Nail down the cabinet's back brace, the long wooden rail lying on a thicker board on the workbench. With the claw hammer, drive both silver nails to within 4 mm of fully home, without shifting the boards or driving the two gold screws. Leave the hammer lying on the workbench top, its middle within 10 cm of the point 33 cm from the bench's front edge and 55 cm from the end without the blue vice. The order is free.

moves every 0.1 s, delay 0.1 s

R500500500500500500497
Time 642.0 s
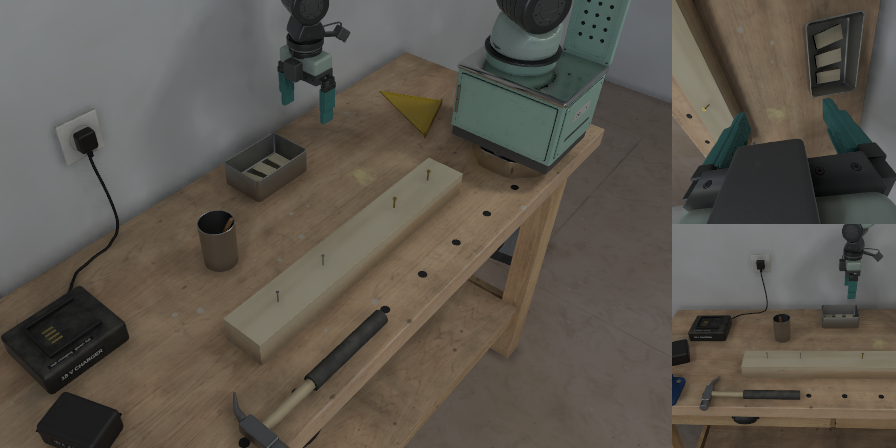C542 R489686537500600500424500565094e548575561

R501501493
R502503482499500501492
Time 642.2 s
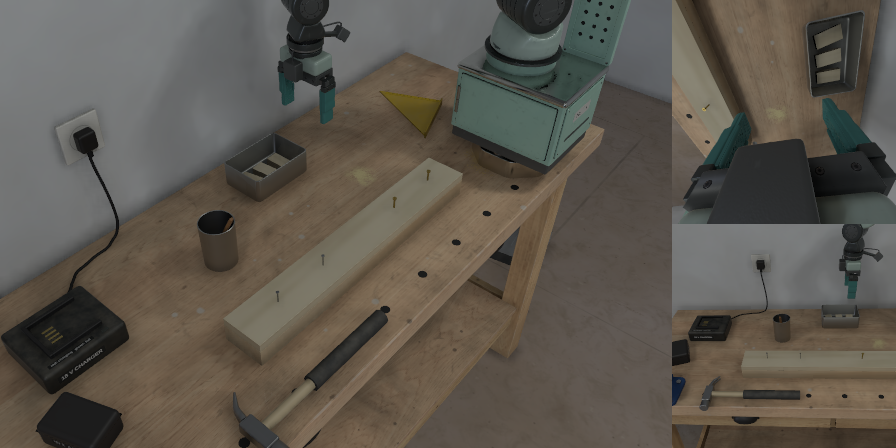C542 R489686537500600500424500565091e548575561

R502506468497500502500
R503509454496500504495
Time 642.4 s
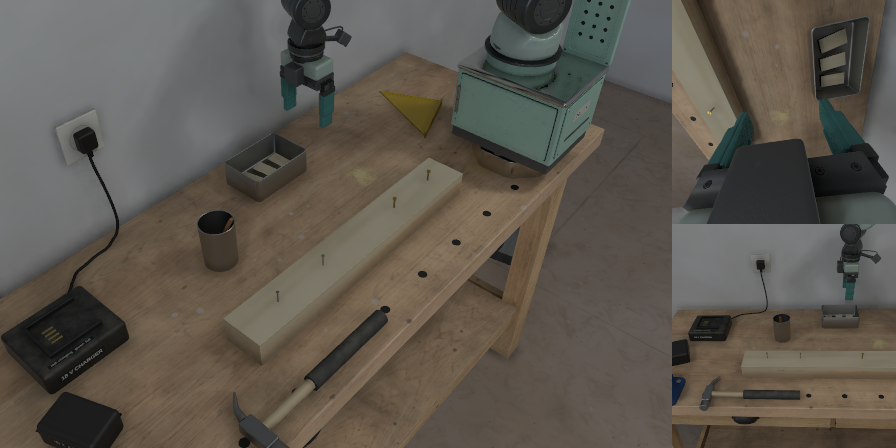C542 R490687532499600499424500565085e548576560

R504510446496500504500
R505510445496500504494
